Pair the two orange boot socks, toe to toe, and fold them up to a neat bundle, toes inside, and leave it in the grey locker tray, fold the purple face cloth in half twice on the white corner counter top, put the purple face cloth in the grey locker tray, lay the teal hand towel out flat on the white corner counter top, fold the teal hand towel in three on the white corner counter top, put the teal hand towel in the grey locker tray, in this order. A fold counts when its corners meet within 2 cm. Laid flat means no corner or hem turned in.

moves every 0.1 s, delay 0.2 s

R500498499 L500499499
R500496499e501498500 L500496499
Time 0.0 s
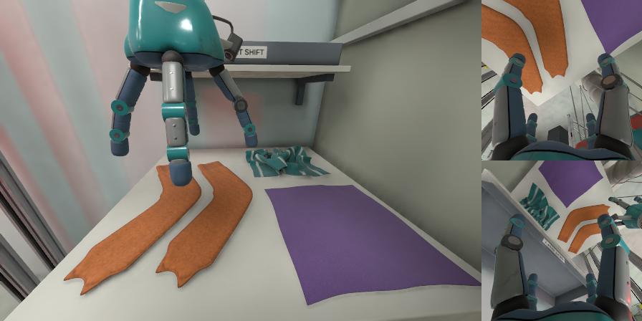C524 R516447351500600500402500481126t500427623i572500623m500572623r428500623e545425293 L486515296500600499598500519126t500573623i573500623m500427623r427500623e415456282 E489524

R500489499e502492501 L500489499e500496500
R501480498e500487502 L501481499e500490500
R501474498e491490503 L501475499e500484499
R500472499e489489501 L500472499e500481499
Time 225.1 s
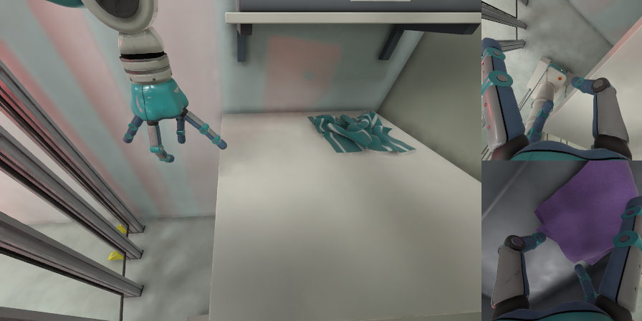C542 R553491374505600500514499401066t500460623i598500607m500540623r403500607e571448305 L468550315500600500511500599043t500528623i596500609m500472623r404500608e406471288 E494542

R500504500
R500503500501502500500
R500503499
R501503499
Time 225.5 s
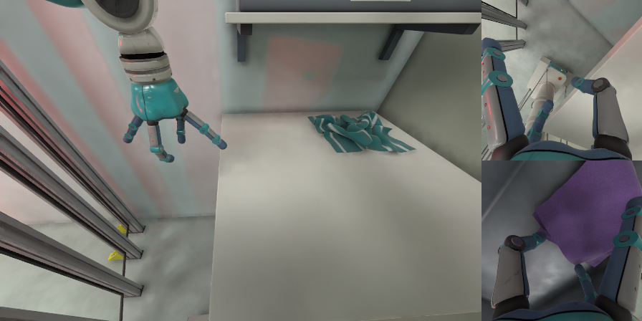C542 R553493375505600500511499401066t500460623i598500607m500540623r403500607e571449305 L468550315500600500511500599043t500528623i596500609m500472623r404500608e406471288 E494542

R500504499
R500503499
R500501499
hold
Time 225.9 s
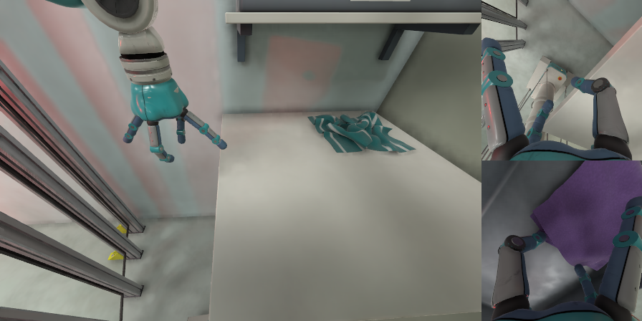C542 R553495375505600500510500400066t500460623i598500607m500540623r403500607e572449305 L468550315500600500511500599043t500528623i596500609m500472623r404500608e406471288 E494542

hold
Rt500492500m500508501
hold
hold
hold
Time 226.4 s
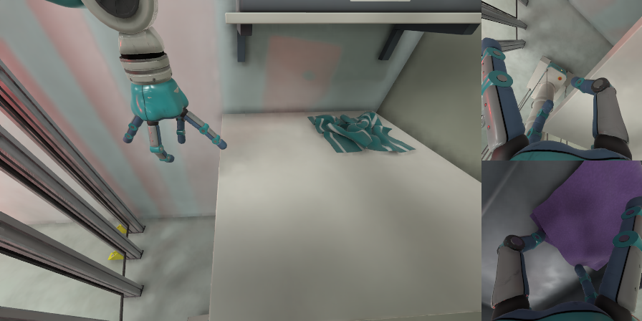C542 R553495375505600500510500400071t500457623i598500607m500541623r403500607e572449306 L468550315500600500511500599043t500528623i596500609m500472623r404500608e406471288 E494542

hold
Rm500504500
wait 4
Rt500492500m500510501
hold
Rm500509500
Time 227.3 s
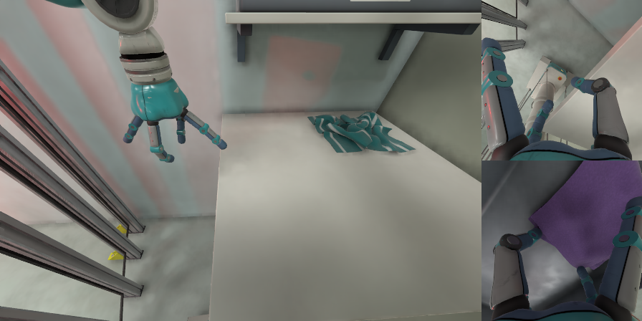C542 R553495375505600500510500400080t500453623i598500607m500546623r403500607e572449306 L468550315500600500511500599043t500528623i596500609m500472623r404500608e406471288 E494542

hold
hold
hold
hold
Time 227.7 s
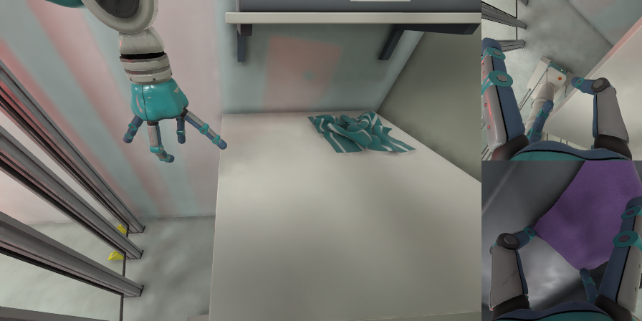C542 R553495374505600500510499400096t500446623i598500607m500555623r403500607e572449306 L468550315500600500511500599043t500528623i596500609m500472623r404500608e406471288 E494542

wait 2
R500498499
R500496499
R498494499
R495492499
R493492499
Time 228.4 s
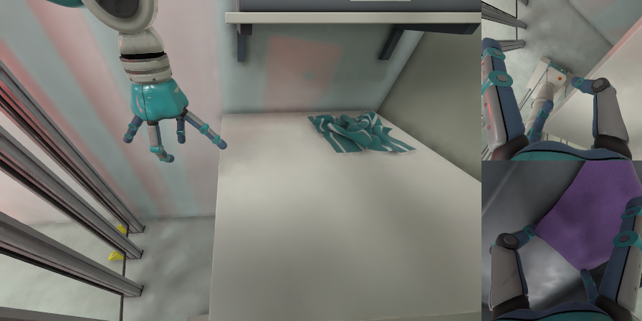C542 R553495374505600500510500400097t500446623i598500607m500556623r403500607e572449305 L468550315500600500511500599043t500528623i596500609m500472623r404500608e405471288 E494542

R492492498
R492489497502500501500
R492485497504500501500
R493482496505500501500
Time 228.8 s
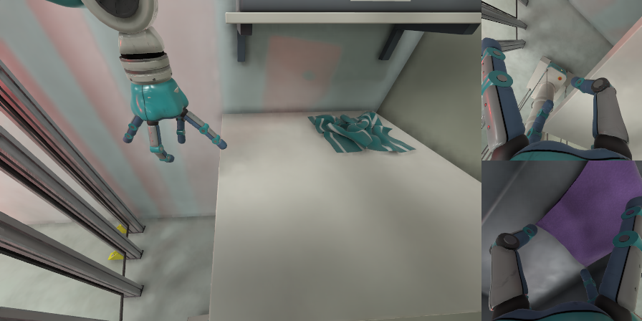C542 R550492374505600501510500400097t500445623i598500607m500556623r403500607e569448305 L468550315500600500511500599043t500528623i596500609m500472623r404500608e406471288 E494542

R493483496505500501500
R496489497
hold
R499498499500500501500
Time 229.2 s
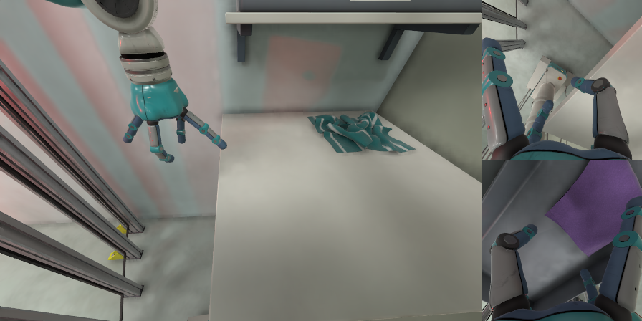C542 R547486373504600507510507401097t500445623i598500607m500556623r403500607e574443304 L468550315500600500511500599043t500528623i596500609m500472623r404500608e406471288 E494542

hold
R501496498501501500500t500506500i498500502m500495500r501500501
R502483491505502501500t500514500m500487500
R503469484510503503500t500512500e540472485
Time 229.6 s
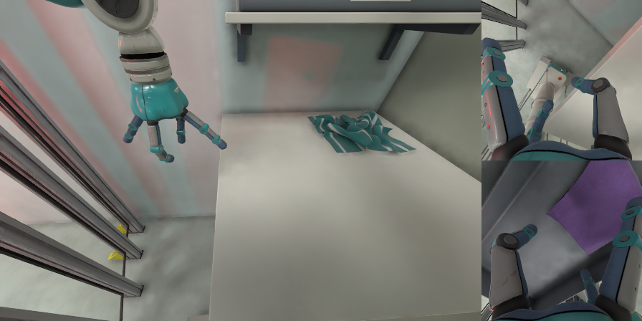C542 R547485373503600507510507401097t500446623i598500607m500556623r403500607e575443304 L468550315500600500511500599043t500528623i596500609m500472623r404500608e406471288 E494542

R506467475512503503500m500488500
R508479465510502502500m500488500 L500498498
R509491458508501501500t500502500m500488500
R510495452507501502500t500509500m500488500
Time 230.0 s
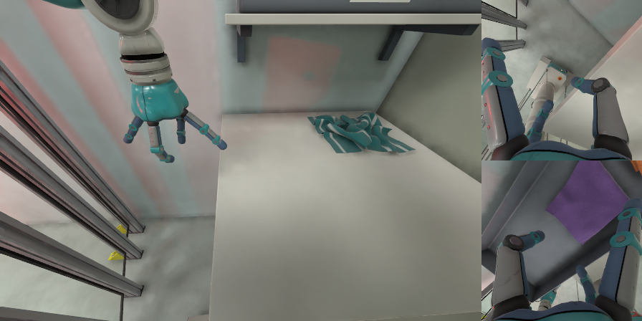C542 R548475366501598521505521402071t500458623i596500609m500542623r404500608e589434298 L468550315500600500511500599043t500528623i596500609m500472623r404500608e406471288 E494542

R511494446508501502500t500512500m500488500
R511493442509500502500t500513500m500488500
R511495443508500501500t500513500m500488500
R508497461505501501500t500513500m500488500
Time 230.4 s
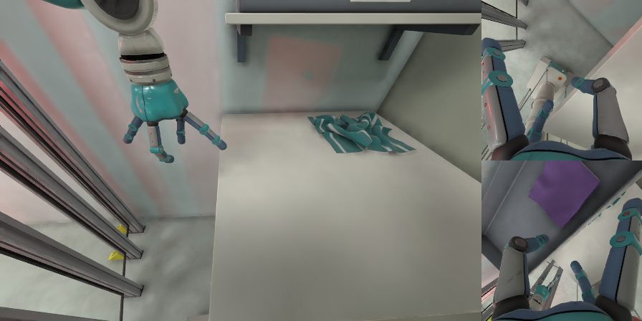C542 R553473345499594533503533406047t500468624i596500609m500528623r404500608e609428286 L468550314500600500511500599043t500528623i596500609m500472623r404500608e405471288 E494542

Rt500513500m500495500
R499499498t500506500m500494500
R499499500t500502499m500497499
Rt500502500m500498500
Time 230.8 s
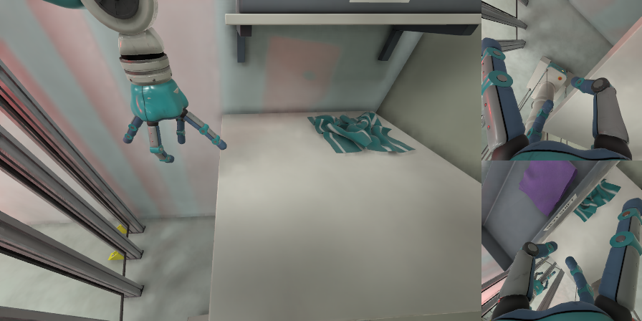C542 R556472332498592540501540408021t500483624i596500609m500517623r404500608e620427276 L468550315500600500511500599043t500528623i596500609m500472623r404500608e405471288 E494542

R500498499500499500500t500505498m500495498 L500498498 B500500499
R498499500t500510496i498500502m500489494r501500502 L499499499 B500500497
R497499500t500501500i500500499m500499500r500500501 L498499499500499500500 B500500494
R498499500t500497502m500503502 L497499498 B500500490
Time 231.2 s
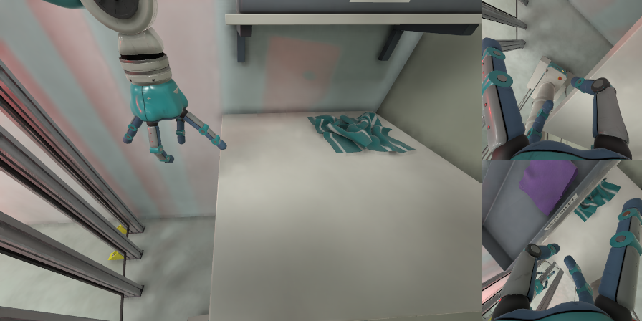C542 R555472332497592539502539408012t500487622i596500609m500513622r404500608e620427276 L468550314500600500511500599043t500528623i596500609m500472623r404500608e405471288 E494542

R498498499500499500500t500495502 L497498497 B500500488
R496498500i503500497 L497498497500499500500 B500499486
R492498502500498500500i503500497r499500499 L495499497500498500500 B500499484
R490499504500497500500 L493499497500497500500 B500498482
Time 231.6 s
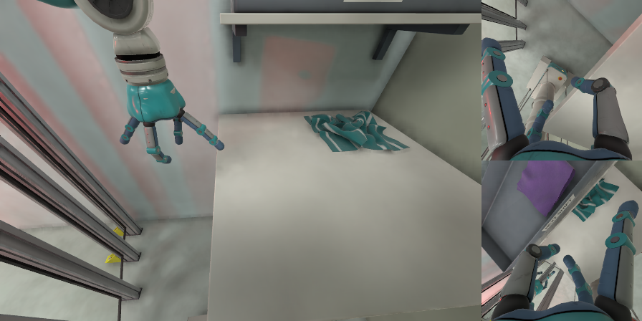C542 R554472333497592539503539408013t500487623i593500611m500513623r405500609e619427277 L467550314500600500510500600043t500528623i596500609m500472623r404500608e404471287 E494542

R490499504500497500500 L491499496500497500500 B500498481
R489499504501497500500e490496506 L490499494500497500500 B500497480
R486498504501496500500 L489499494500497500500 B500496479
R485498505500496500500 L488498494500496500500 B500495478
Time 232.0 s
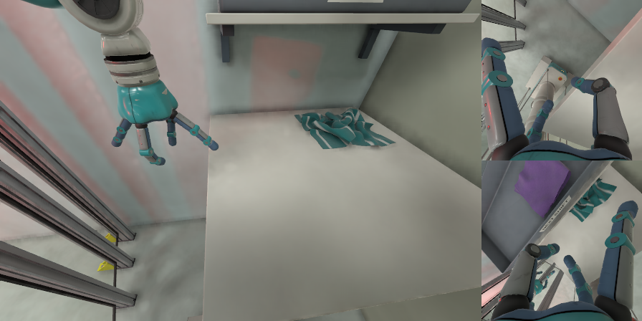C543 R550472335496592539506539408014t500486623i593500611m500514623r405500609e616427280 L464550313500600500505500600043t500528623i596500609m500472623r404500608e401471286 E494542

R484499505500496500500 L488498494500496500500 B500494477
R484499506500496500500 L487499493500496500500 B500493476
R483498505500496500500 L487499492500496500500 B500492476
R482498505500495500500 L487499491500495500500 B500491476
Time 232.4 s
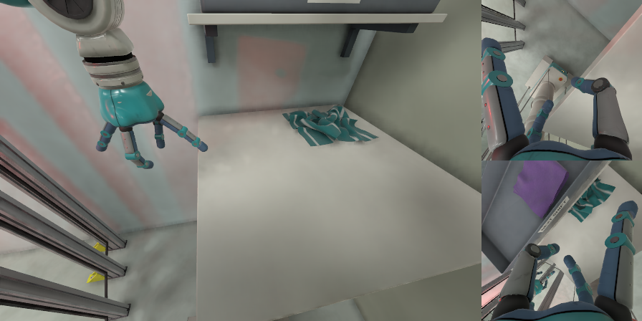C542 R543472337494592539512539409014t500486623i593500611m500514623r405500609e611426283 L459550310500600500500500600043t500528623i596500609m500472623r404500608e396470283 E494542

R482498504500495500500 L487499491500495500500 B500490476
R482499504500495500500 L487499491500495500500 B500489476
R482499504501496500500 L487498491500496500500 B501488476
R483499503501496500500 L488498491500496500500 B501487477
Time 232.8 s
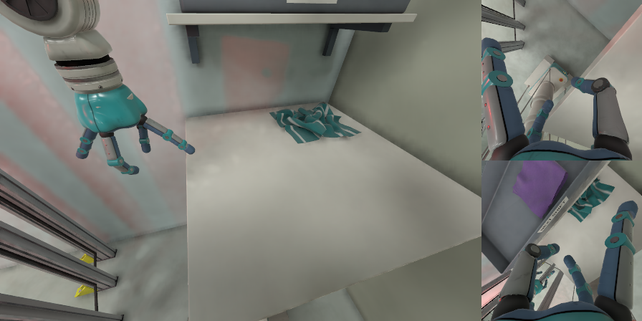C543 R536472340491592538518539410014t500486623i593500611m500514623r405500609e606426287 L453550307500600500493500600043t500528623i596500609m500472623r404500608e391469280 E494542

R483499503500496500500 L488499491500495500500 B501486480
R482499502500495500500 L488499490500495500500 B501486480
R484498501500496500500 L490498490500496500500 B501485481
R486498501500496500500 L491498491500497500500 B502484482
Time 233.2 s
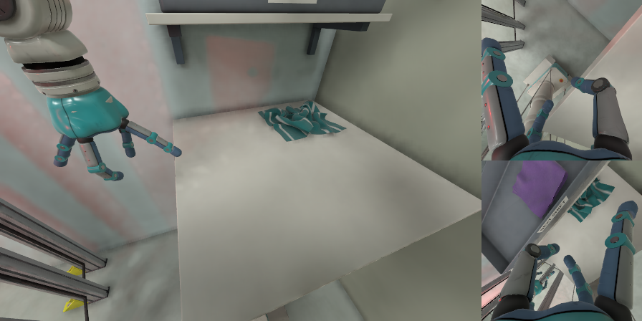C543 R528472342489592537524539411014t500486623i593500611m500514623r405500609e600426290 L447550303500600500486500599043t500528623i596500609m500472623r404500608e386469277 E494542

R488498501500497501500 L492499493500497500500 B503483483
R488499502500497501500 L492499494500497500500 B503483487
R488499502500497500500 L492499493500497500500 B503482490
R489498499501497500500 L493498492500497500500 B503482491
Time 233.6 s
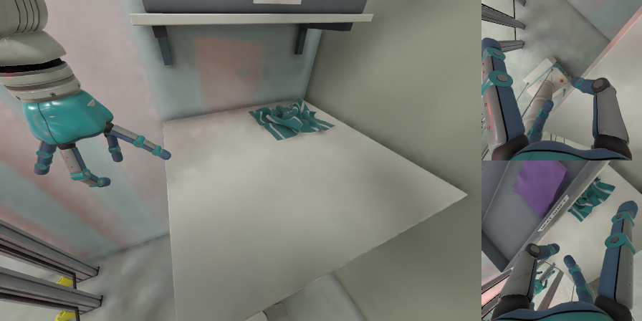C543 R522472343486592536529539412014t500486623i593500611m500514623r405500609e595427292 L444550300500600500481500598043t500528623i596500609m500472623r404500608e382468274 E494542

R492498499501498500500 L496498494 B503481493
R495499500500499500500 L497499496500499500500
R496499500500499500500 L497499497500499500500
R496499499500499500500 L497499497
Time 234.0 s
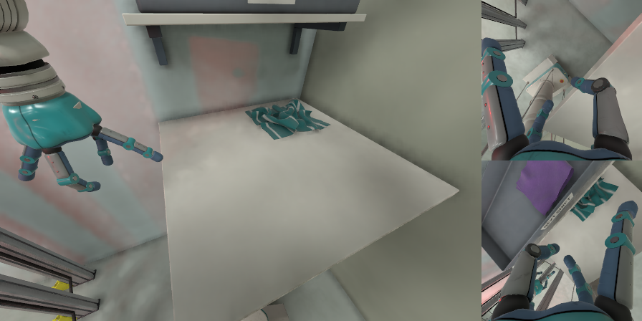C542 R518472343485592536532539414014t500486623i593500611m500514623r405500609e592427294 L441550298500600500478500597043t500528623i596500609m500472623r404500608e379468272 E494542

R497498499500499500500 L498499497500499500500
R498498499 L499499498
hold
R499499499
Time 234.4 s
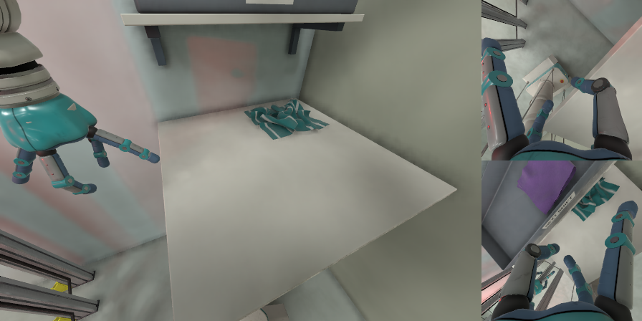C542 R516472344485592536533539414014t500486623i593500611m500514623r405500609e591427294 L440550297500600500476500597043t500528623i596500609m500472623r404500608e378468272 E494542

hold
R500498499
hold
hold
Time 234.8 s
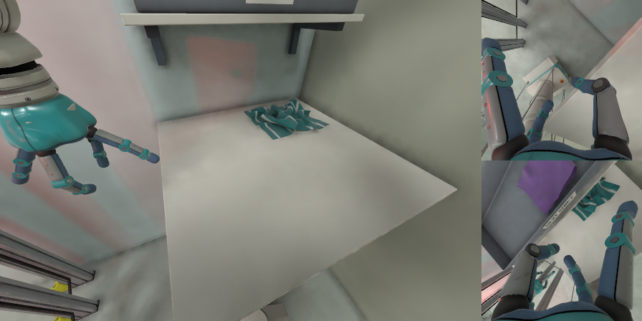C542 R516472344485592536533539414014t500486623i593500611m500514623r405500609e590427295 L440550297500600500476500597043t500528623i596500609m500472623r404500608e378468272 E494542

R509521491498500499500 B500500500
R518543483495500498500
R523551479494500497500
R518552484494499497500 L499499499
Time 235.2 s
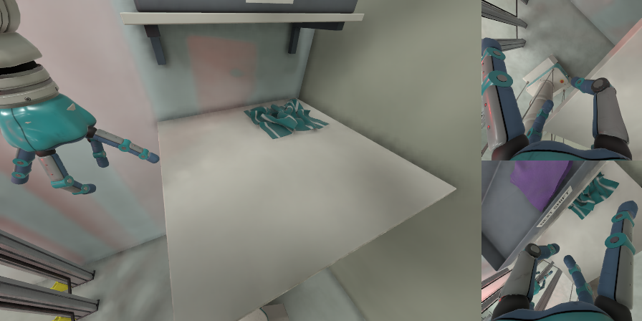C543 R519479341486593533533536413014t500486623i593500611m500514623r405500609e592428295 L440550297501600500476501597043t500528623i596500609m500472623r404500608e378468271 E494542

R514556491495499498500
R513557494497499499500e508524506
R513557498499499499500e504524507
R511557503
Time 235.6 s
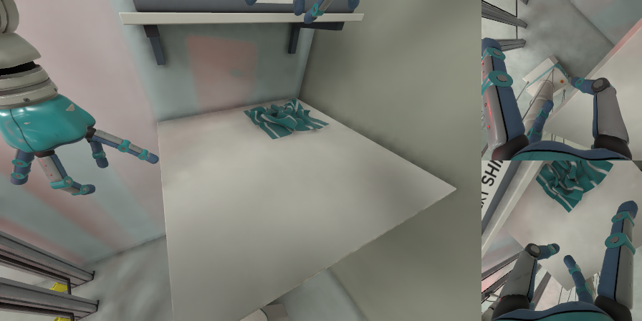C543 R526502335488596526535528411014t500486623i593500611m500514623r405500609e599438295 L440550297500600500476501597043t500528623i596500609m500472623r404500608e378468271 E494542

R509558508500499499500 L500499500
R508558511 L501499501
R506556514501499500500
R504553520502499501500
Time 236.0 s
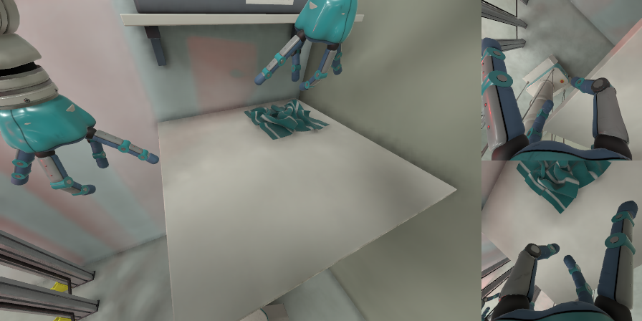C543 R530528338489596525537527411014t500486623i593500611m500514623r405500609e600450299 L440550297500600500476500597043t500528623i596500609m500472623r404500608e378468271 E494542

R502548529504499501500e486533507
R500544537505500502500e481531507
R497541541506500503500
R497539539506500502500
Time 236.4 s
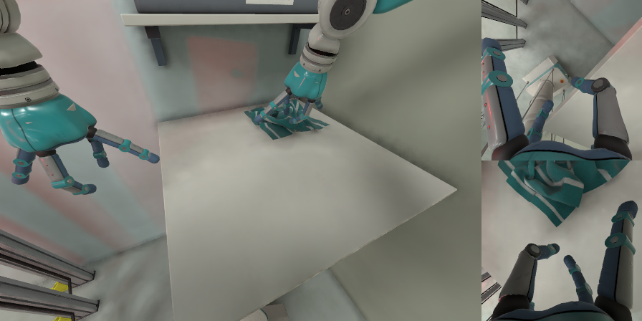C542 R531551349488595528538531413014t500486623i593500611m500514623r405500609e596465303 L440550297500600500476500597043t500528623i596500609m500472623r404500608e378468271 E494542

R497530528504500501500
R497520517
R497515510
R497514506
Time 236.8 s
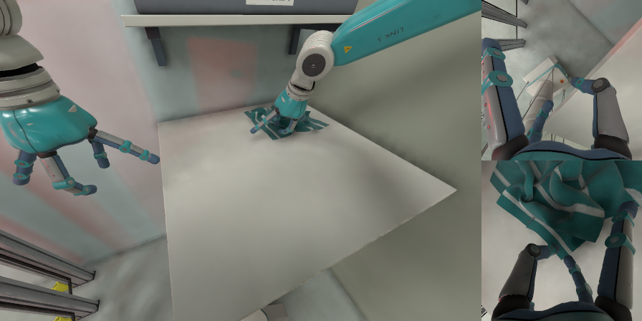C542 R530566363486593534537537415014t500486623i593500611m500514623r405500609e587479304 L440551297500600500476500597043t500528623i596500609m500472623r404500608e378468271 E494542

R498508503
hold
R500500499
hold
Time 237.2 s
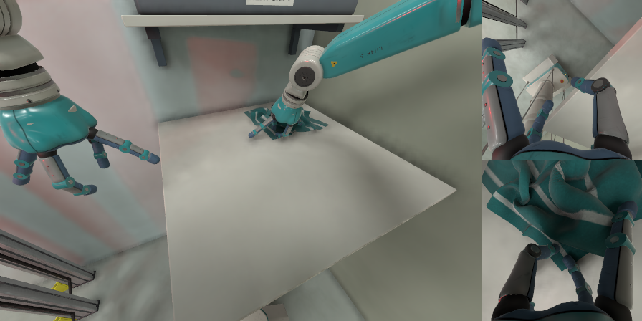C542 R529571366485593534537537415013t500486623i593500611m500512622r405500609e582485304 L440551297500600500476500597043t500528623i596500609m500472623r404500608e378468272 E494542

Rm500503501
R500501500m500504502
R500502500
Rm500505503
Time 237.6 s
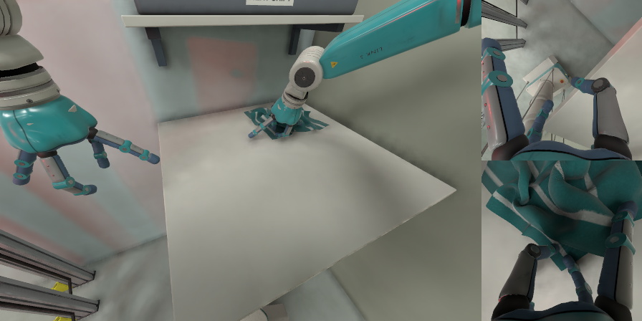C542 R529572366485593534537537415012t500486623i593500611m500511622r405500609e582485304 L440551297500600500476500597043t500528623i596500609m500472623r404500608e378468272 E494542

Rm500506503
Rm500507503
Rm500508504
R500501496m500509504
R497501483498501500500
R494501469496502499500m500510504
R493501462495502498500m500511505
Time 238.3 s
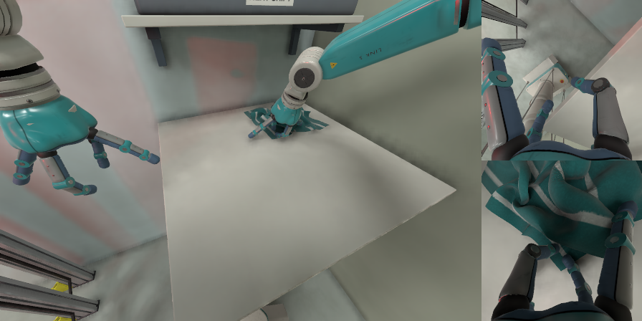C542 R529572366485593534537537415011t500486623i593500611m500510621r405500609e582485304 L440551297500600500476500597043t500528623i596500609m500472623r404500608e378468272 E494542

R493501461495502498500m500512505
R493501460494502499500m500512505
R493502460494503499500m500513505
R494502460494503498500e500496501
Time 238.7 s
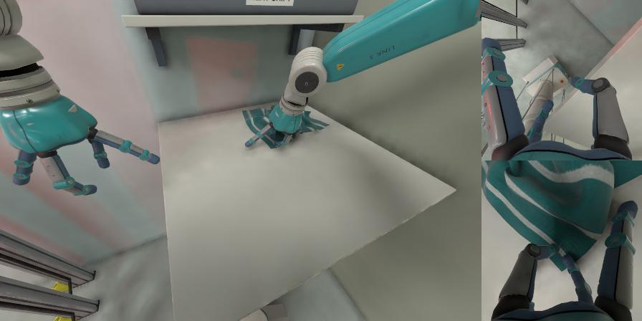C542 R526572352488595529535531412012t500486623i593500611m500511622r405500609e585482305 L440551297500600500476500597043t500528623i596500609m500472623r404500608e378468272 E494542

R493502460494502498500m500514505
R492502460494502498500
R492502460494502498500m500515506
R492502460495503498500m500515506
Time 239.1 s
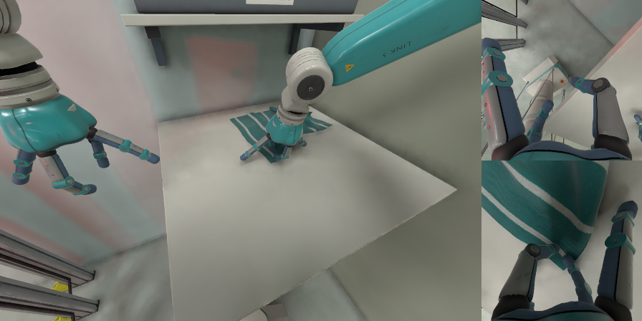C542 R523572336491597522533524408012t500486623i593500611m500511622r405500609e586480305 L440550297500600500476500597043t500528623i596500609m500472623r404500608e378468272 E494542

R492503459495504499500m500516506
R492503459495504499500e494506500
R492503460495504499500m500516506e490504501
R491503460496504498500m500517506e489506501
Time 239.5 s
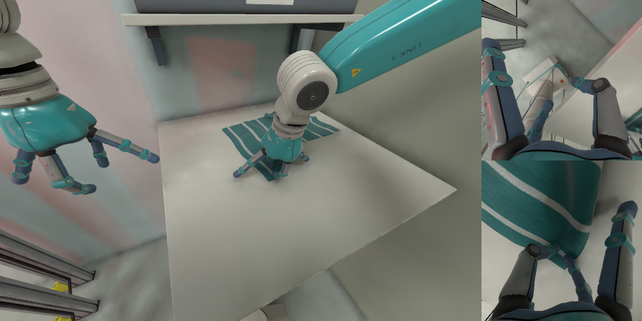C542 R520572320494599515529516406013t500486623i593500611m500512622r405500609e585481305 L440550297500600500476500597043t500528623i596500609m500472623r404500608e378468272 E494542

R491503459496504498500
R491503459496504499500m500518506
R491504460495504499500
R491504460495504499500
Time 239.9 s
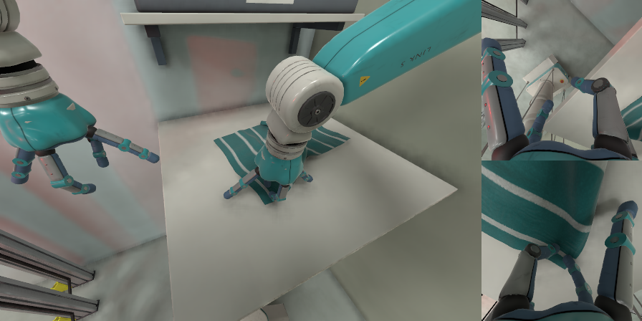C542 R516571303497599510524510403013t500486623i593500611m500512622r405500609e581482305 L440550297500600500476500597043t500528623i596500609m500472623r404500608e378468272 E494542

R491504459496504498500m500519506
R491504459496505498500e483514497
R492503462496504499500m500520506e483514496
R496503475e490510497
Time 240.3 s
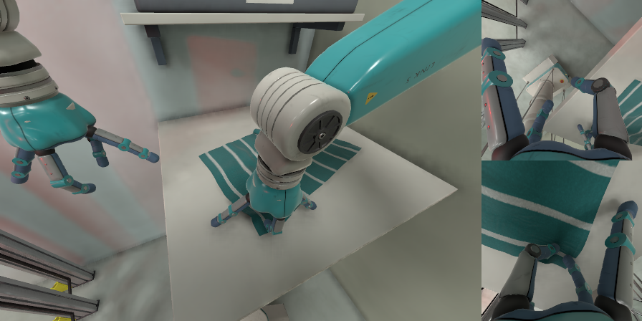C542 R512571287499600504518504402013t500486623i593500611m500512622r405500609e575487305 L440550297500600500476500597043t500528623i596500609m500472623r404500608e378468272 E494542

R499504490499501499500
R501504497m500518506
hold
R502501499500501500500t500495500m500523505 L503500501500501500500t500498499m500503500
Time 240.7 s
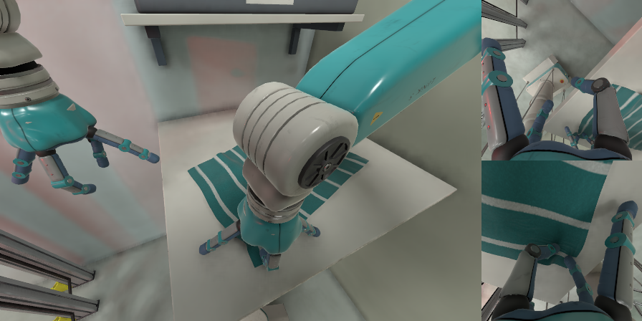C542 R510572277500600500515500401015t500486623i593500611m500514623r405500609e571490304 L440550297500600500476500597043t500528623i596500609m500472623r404500608e378468272 E494542

R506489503500506500500t500487500m500532503 L518503512501508501500t500495498m500506498r501500501
R511477507500512500500t500489500m500531501 L534506524501516501500t500498500m500502500r499500500
R513478510500522500500m500510498 L542508530501520501500t500496499m500506498r501500501
R514487510500531500500m500490497e520497499 L543509530501520501500t500502501m500498501r501500500
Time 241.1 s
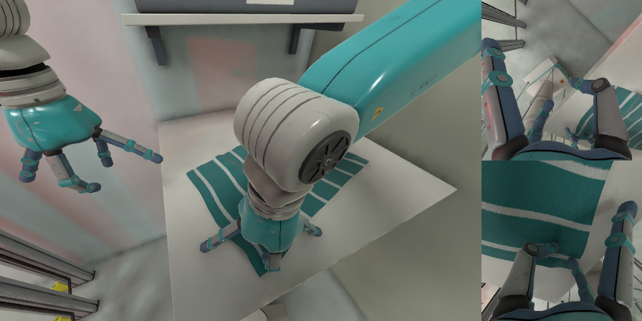C542 R511570278500600500511500401035t500481623i593500611m500529627r405500609e573489304 L443551299500600500481500598039t500526623i596500609m500474623r404500608e381469274 E494542

R514494509500535500500m500484498e521502497 L542509529502520502500t500501501m500499501r500500499
R515497510501536500500m500487498e522504496 L542508529502520502500t500502501
R517498510501536500500 L542509529502520501500
R516498510500535500500 L542509529501520501500r497500497
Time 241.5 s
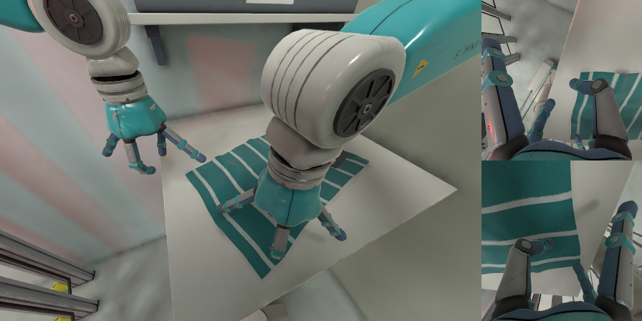C542 R516564282500600500471500404046t500474623i593500611m500533624r405500609e581487304 L461555312498600501510499599037t500525623i596500609m500475622r407500611e400474286 E494542

R516498510500535500500m500498500 L542508529501520501500
R516498510500535500500 L541508529502520501500
R514498509501531500500e517502494 L535507525502517501500
R512498507501526500500 L530506521502514501500
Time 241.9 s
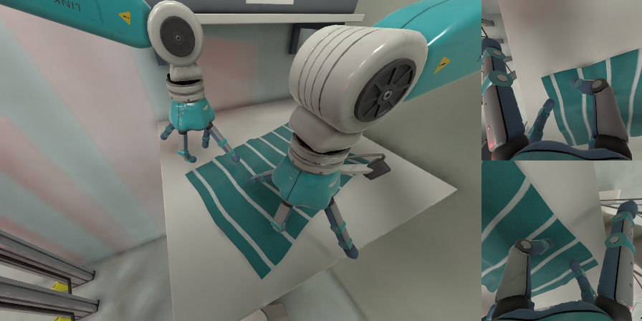C542 R523564287500600500426500433039t500474623i593500611m500526623r405500609e591490301 L479560325497600503539498592038t500526623i596500609m500474623r407500611e421479291 E494542

R509498505500522500500e517522486 L525505518502512501500
R507498503500514500500e515528484 L516503511501508500500
Re507515491 L507500504
hold
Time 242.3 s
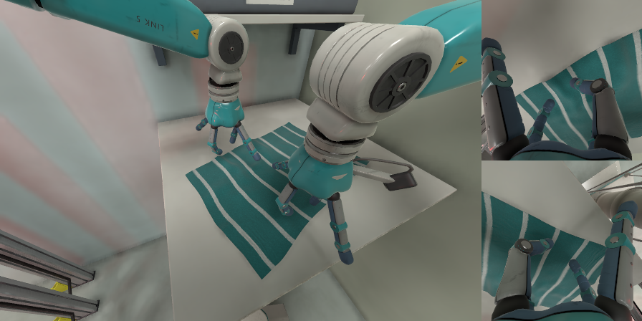C542 R528563290500600500405500468038t500474623i593500611m500526623r405500609e599494297 L493563335497600505559497581038t500526623i596500609m500474623r407500612e441484291 E494542

hold
hold
hold
R500510497500498500500 L500509500500498500500
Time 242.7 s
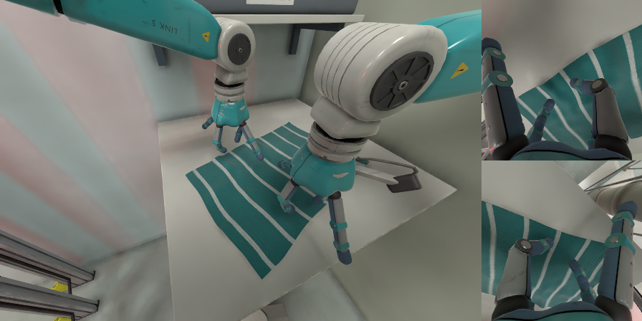C542 R529563291500600500404500472038t500474623i593500611m500526623r405500609e600498295 L494564336497600506561497579038t500526623i596500609m500474623r407500612e443485290 E494542

R501520495500496500500 L501519501499496499500
R502522495 L502522501
R501517497500499500500e500515493 L501517501
R500510498e500512494 L500509500
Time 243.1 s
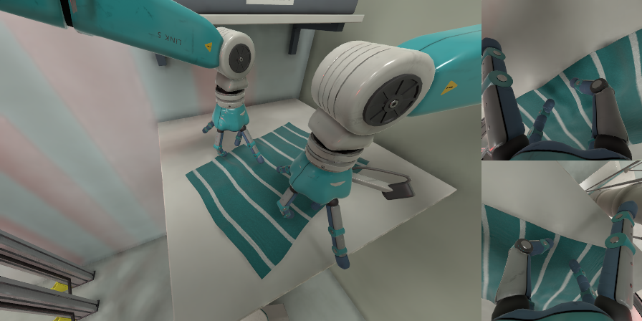C542 R529568290500600500405500469038t500474623i593500611m500526623r405500609e600500294 L494568337498600505559497581038t500526623i596500609m500474623r407500612e445488289 E494542

L500502499
hold
Rm500502501 Lm500498501
hold
